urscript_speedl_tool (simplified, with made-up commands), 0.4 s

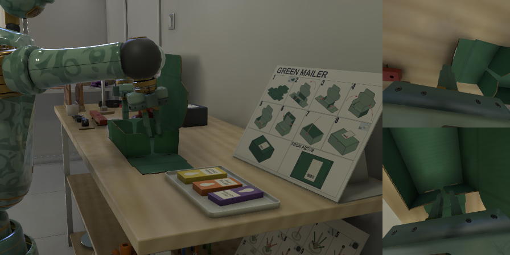R -109 254 1228, 15 99 6, 92 -16 36, 17. L -244 271 1579, 2 99 -10, 35 -10 -93, 0. Base. Camera 332, 0 19 98, 100 0 0

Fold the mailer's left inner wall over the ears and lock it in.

right: speedl(in_tool([0.000, 0.000, 0.000, 0.00, 0.00, 0.00]), a=5)
right: rq_move(209)
left: speedl(in_tool([-0.001, 0.018, -0.012, -0.04, 0.01, 0.01]), a=5)
left: rq_move(255)
set_base([0.000, 0.000, 0.000])
